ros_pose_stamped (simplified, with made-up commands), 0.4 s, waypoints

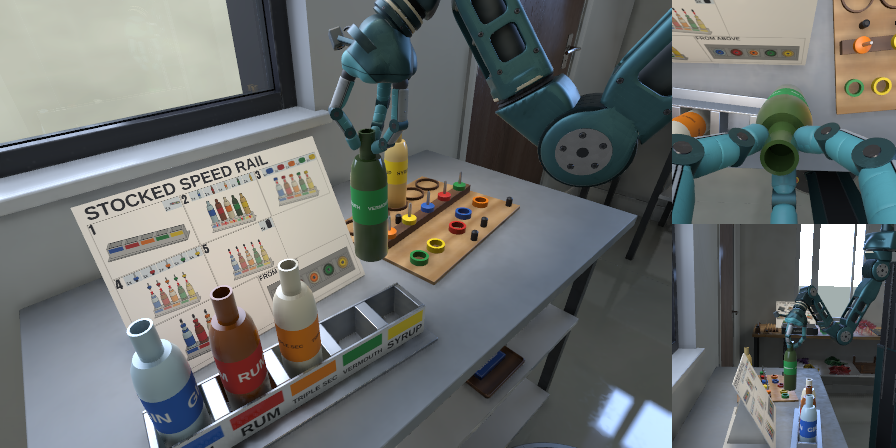R 506 -13 316, 15 -4 -99, -79 -60 -10, 19, tips 0 -22 152, 15 9 152, -13 7 151. Base. Camera 293 481 503, 42 -74 -52, -89 -46 -6
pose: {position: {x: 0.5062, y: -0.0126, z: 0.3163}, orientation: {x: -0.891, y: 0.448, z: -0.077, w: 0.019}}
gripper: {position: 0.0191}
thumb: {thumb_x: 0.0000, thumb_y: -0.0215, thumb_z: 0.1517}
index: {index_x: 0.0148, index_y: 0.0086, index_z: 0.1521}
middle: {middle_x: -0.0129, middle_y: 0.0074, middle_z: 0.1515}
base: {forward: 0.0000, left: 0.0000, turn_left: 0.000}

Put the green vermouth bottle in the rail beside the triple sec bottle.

pose: {position: {x: 0.4855, y: 0.1168, z: 0.3101}, orientation: {x: -0.885, y: 0.460, z: -0.065, w: 0.016}}
gripper: {position: 0.0041}
thumb: {thumb_x: 0.0000, thumb_y: -0.0089, thumb_z: 0.1460}
index: {index_x: -0.0020, index_y: -0.0013, index_z: 0.1422}
middle: {middle_x: 0.0001, middle_y: -0.0006, middle_z: 0.1435}
base: {forward: -0.0001, left: 0.0000, turn_left: 0.000}
